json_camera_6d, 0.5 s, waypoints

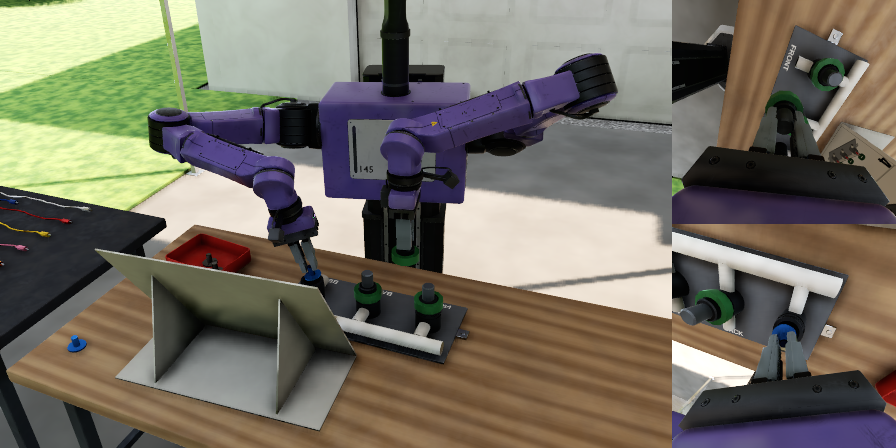R -58 85 1293, 30 83 47, -95 26 16, 12. L 140 31 1231, 6 87 49, -25 49 -84, 23. Base. Camera 799, -6 -87 -49
{"right": {"position": [-0.058, 0.085, 1.293], "rotation": [-0.010, 0.495, -0.869, -0.953, 0.257, 0.158], "gripper": 0.012}, "left": {"position": [0.140, 0.031, 1.231], "rotation": [0.967, 0.071, -0.243, -0.246, 0.489, -0.837], "gripper": 0.023}, "base": [0.000, 0.000, 0.000]}

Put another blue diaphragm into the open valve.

{"right": {"position": [-0.059, 0.090, 1.296], "rotation": [-0.011, 0.495, -0.869, -0.953, 0.257, 0.159], "gripper": 0.000}, "left": {"position": [0.140, 0.031, 1.231], "rotation": [0.966, 0.072, -0.247, -0.250, 0.489, -0.836], "gripper": 0.011}, "base": [0.000, 0.000, -0.001]}
